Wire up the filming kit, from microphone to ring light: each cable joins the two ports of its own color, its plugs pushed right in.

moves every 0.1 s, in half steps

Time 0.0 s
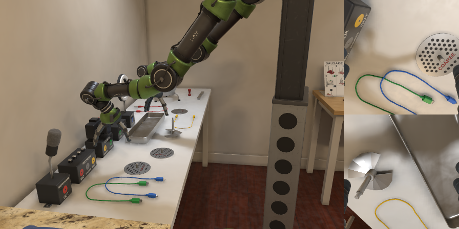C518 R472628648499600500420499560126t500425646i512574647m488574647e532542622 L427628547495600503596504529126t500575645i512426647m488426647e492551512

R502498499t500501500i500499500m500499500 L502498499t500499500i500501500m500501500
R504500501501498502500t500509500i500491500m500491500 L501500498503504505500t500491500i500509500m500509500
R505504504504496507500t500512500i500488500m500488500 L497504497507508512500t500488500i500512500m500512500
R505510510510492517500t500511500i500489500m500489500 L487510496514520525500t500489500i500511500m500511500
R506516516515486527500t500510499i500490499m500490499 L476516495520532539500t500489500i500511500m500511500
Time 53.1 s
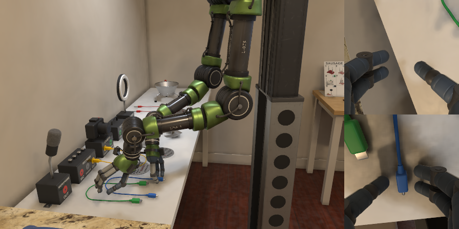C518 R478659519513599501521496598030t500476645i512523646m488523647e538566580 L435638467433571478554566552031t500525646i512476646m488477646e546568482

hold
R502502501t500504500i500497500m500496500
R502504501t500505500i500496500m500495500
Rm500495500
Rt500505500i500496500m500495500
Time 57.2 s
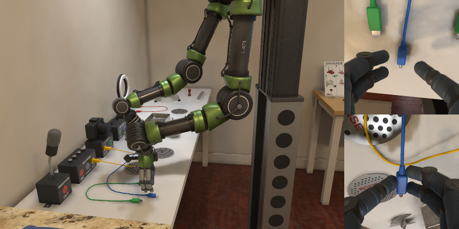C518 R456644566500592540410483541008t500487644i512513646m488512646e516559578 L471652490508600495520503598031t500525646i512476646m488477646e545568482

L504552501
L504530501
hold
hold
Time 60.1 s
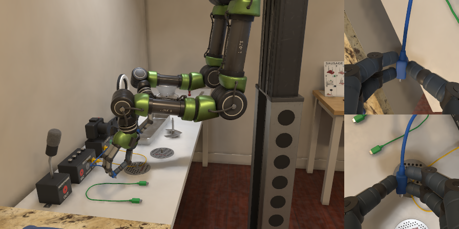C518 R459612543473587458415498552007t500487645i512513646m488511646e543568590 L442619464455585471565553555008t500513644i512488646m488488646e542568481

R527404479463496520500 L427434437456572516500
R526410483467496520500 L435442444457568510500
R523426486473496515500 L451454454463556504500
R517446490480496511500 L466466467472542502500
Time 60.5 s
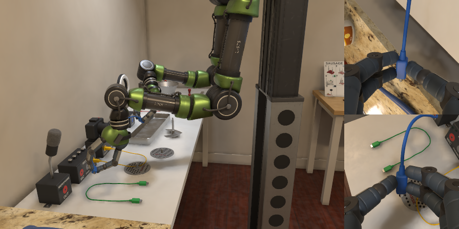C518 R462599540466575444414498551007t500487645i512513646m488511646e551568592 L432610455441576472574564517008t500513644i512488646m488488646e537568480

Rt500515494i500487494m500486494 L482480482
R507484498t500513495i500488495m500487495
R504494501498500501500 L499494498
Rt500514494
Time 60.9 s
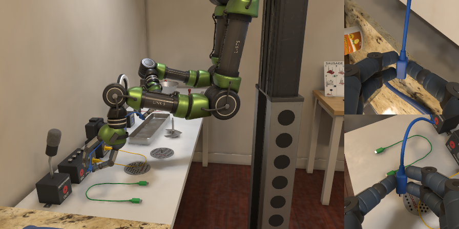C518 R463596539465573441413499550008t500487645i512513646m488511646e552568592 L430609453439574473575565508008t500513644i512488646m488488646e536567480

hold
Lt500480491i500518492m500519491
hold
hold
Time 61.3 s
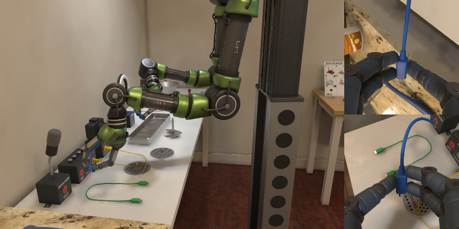C518 R463596539465572441413499550008t500487645i512513646m488511646e552568592 L430608453439574473575565508008t500513644i512488646m488488646e536567480

B500496500
B500489501
B500481501
B500473501
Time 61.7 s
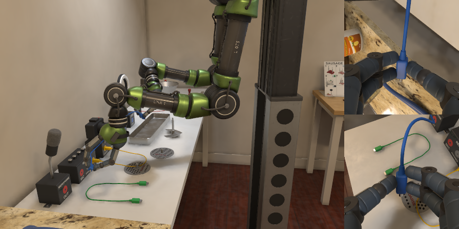C518 R463596543465573441413498550008t500487645i512513646m488511646e552568596 L430609457439574473575565509008t500513644i512488646m488488646e536567484

L502496509 B500464502
B500457503
B500451503
B500445502
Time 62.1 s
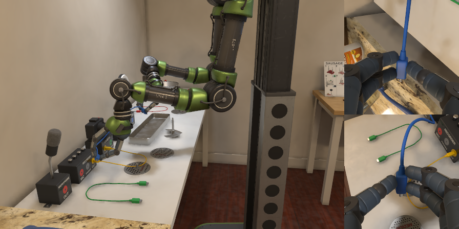C518 R464596561465572441413499549008t500487645i512513646m488511646e553568612 L432609475439574473575565509008t500513644i512488646m488488646e537567500

B500439503
B500435504
B500432504
B500429504
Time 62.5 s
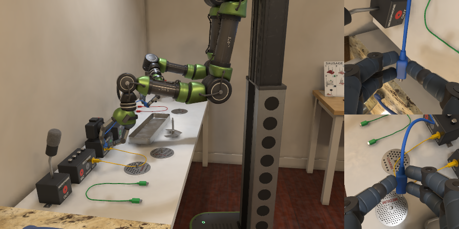C518 R465596587466573440412499548008t500487645i512513646m488511646e553568638 L433609501439574472575565510008t500513644i512488646m488488646e538567526

B500427504
B500426504
B500426504
B500427504
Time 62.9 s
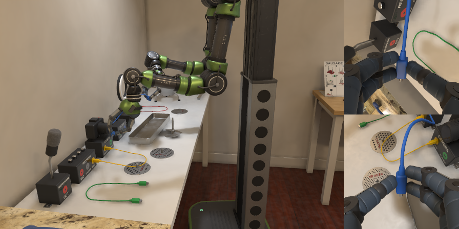C518 R466596616467572440412499547008t500487645i512513646m488511646e553568668 L435609530439574471575565511008t500513644i512488646m488488646e540567556

B500429504
B500431503
B500435503
B500440503
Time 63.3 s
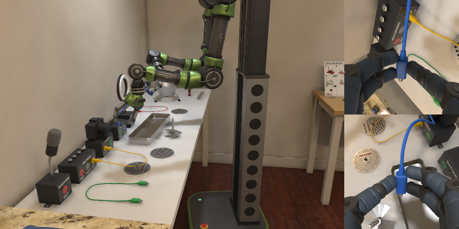C518 R466596640467572439411499546008t500487645i512513646m488511646e553568696 L436609553440574471575565511008t500513644i512488646m488488646e540567584

B500445503
B500451503
B500457503
B500465502
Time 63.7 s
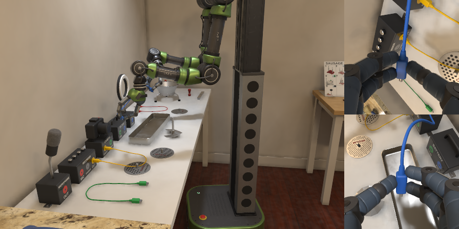C518 R466596660468572439411499546008t500487645i512513646m488511646e552568717 L437608573440574470575565512008t500513644i512488646m488488646e541567604

B500472501
B500481501
B500489501
Lt500481491i500518491
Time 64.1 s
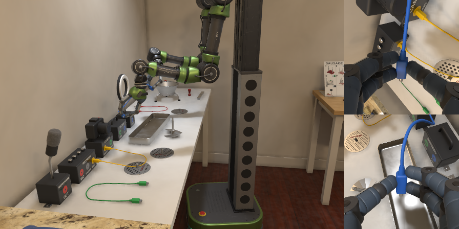C518 R466596669468572439411499545008t500487645i512513646m488511646e552568726 L437608582440574470575565512008t500513644i512488646m488488646e541567613

hold
hold
hold
hold
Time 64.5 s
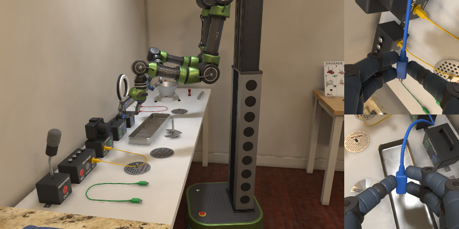C518 R466596668468573439411499545008t500487645i512513646m488511646e552568726 L437609580440574470575565513008t500513644i512488646m488488646e541567613

hold
R500504506502500501500 L499502516498510499500
R498510506505500504500 L495508532495522496500
R495520511511500505500 L489520559490544493500
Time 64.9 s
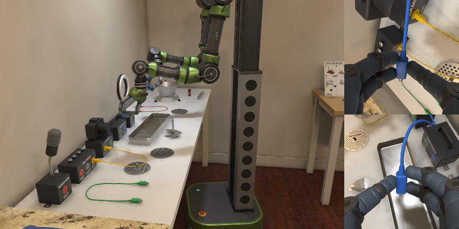C518 R465596669468573440411498545008t500487645i512513646m488511646e552568726 L436609583439574472575565509008t500513644i512488646m488488646e541567613

R493528517517500507500 L486528583487562488500
R491534522522500509500 L487538602484576485500
R490538526524500509500 L492542612482582484500
R490538528526500512500 L497544616480584484500
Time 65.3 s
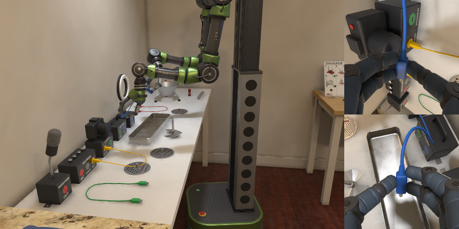C518 R464602672464578448411489545008t500487645i512513646m488511646e552568726 L434615599438577490576558472008t500513644i512488646m488488646e541567615

R489540530528498512500 L504546614480584482500
R489538532528498512500 L509548611479584479500
R487538536530498513500 L515550606479582479500
R486538540532498513500 L518550601479582479500
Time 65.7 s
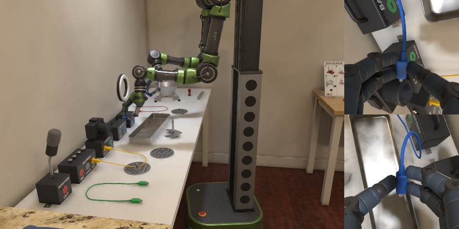C518 R461608677459582460412476541008t500487645i512513646m488511646e552568726 L435623616446584507561545435008t500513644i512488646m488488646e541567617

R488538542534496512500 L521552598479582479500
R487538546536494513500 L525554593478582477500
R486538548538494513500 L526556589476582476500
R484536556541492516500 L526558583474580476500
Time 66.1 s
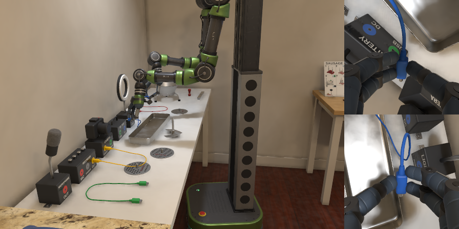C518 R459615685455585474413464533008t500487645i512513646m488511646e552568726 L439632631462591517532530410008t500513644i512488646m488488646e539567619

R482536561545490517500 L523558580473580478500
R479534571553488520500 L516560573473578478500
R478532581559484519500 L507564569473574478500
R477524587565482521500t500515493i500487494 L491560560477564479500
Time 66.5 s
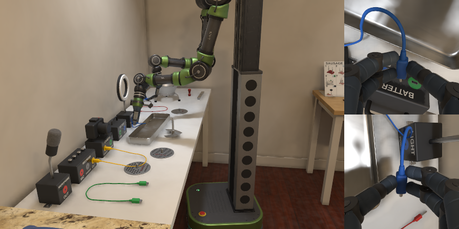C518 R455620696447585494416448515008t500487645i512513646m488511646e553568726 L441642642480597515495514401008t500513644i512488646m488488646e534566623

R474516588567480520500t500517492i500485493m500485493 L479556550482550484500
R479508573558482517500t500520490i500483492m500483492 L473540536489532488500
R484502554545486511500m500482492 L475526522493518494500
R493498531 L482512511
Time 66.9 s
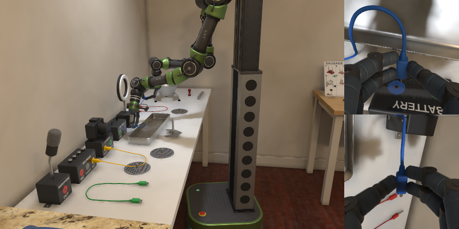C518 R452622707440579511420441493007t500487645i512513646m488511646e553568726 L438648647489599512478509403008t500513644i512488646m488488646e524562628

R497498516513496504500t500515494i500487494m500486494
Rt500513495i500488495m500487495
hold
Rt500514494
